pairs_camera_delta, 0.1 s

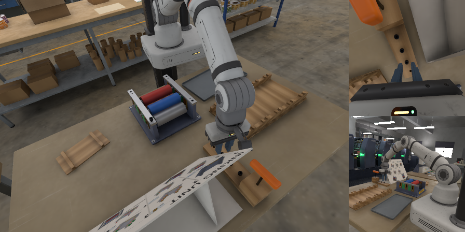R 155 104 556, 9 67 73, -95 27 -13, 22. Base. Camera 552, -9 -68 -73

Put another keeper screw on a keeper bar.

position x=+0 y=+2 z=+2 rotation rx=+0.3 ry=+0.1 rz=+0.3
